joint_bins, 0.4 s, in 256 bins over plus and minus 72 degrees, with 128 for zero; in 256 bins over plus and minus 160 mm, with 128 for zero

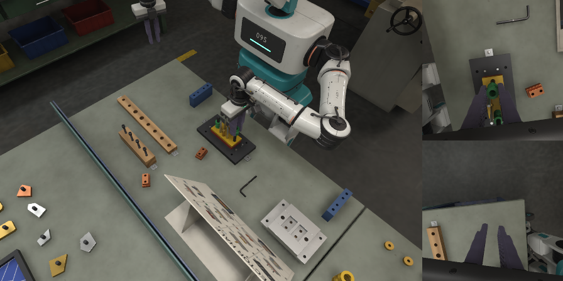R joints 98 90 -75 115 100 -110 -48, 331 -441 194, 1 0 -100, -97 26 -1, 22. L joints 89 36 -82 118 93 -97 -8, 372 119 114, 0 0 -100, 100 0 0, 23. Torso joints 360. Base. Camera 893 542 983, -39 -42 -82, -74 67 1

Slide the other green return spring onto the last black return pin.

128 128 128 128 128 128 128 44 126 128 127 128 125 129 128 0 128 128 128 128
